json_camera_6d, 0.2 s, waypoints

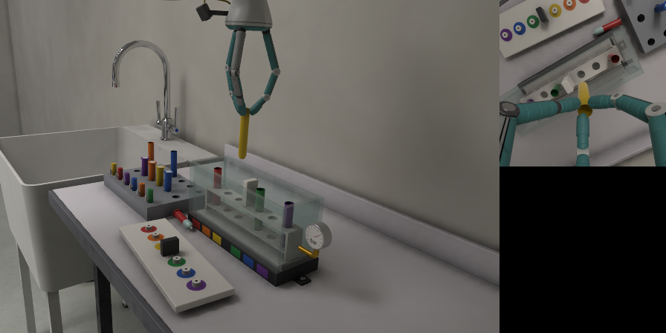R -9 -111 801, -5 95 30, 37 -27 89, 11, tips 0 -10 199, 11 7 199, -12 7 199. Base. Camera 411, 5 -95 -30
{"arm": {"position": [-0.009, -0.111, 0.801], "rotation": [-0.929, -0.155, 0.337, 0.368, -0.266, 0.891], "gripper": 0.011, "thumb": [0.000, -0.010, 0.199], "index": [0.011, 0.007, 0.199], "middle": [-0.012, 0.007, 0.199]}, "base": [0.000, 0.000, 0.000]}

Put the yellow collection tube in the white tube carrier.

{"arm": {"position": [-0.012, -0.092, 0.802], "rotation": [-0.926, -0.159, 0.341, 0.373, -0.261, 0.890], "gripper": 0.000, "thumb": [0.000, -0.003, 0.197], "index": [0.002, 0.003, 0.196], "middle": [-0.002, 0.001, 0.196]}, "base": [0.000, 0.000, 0.000]}
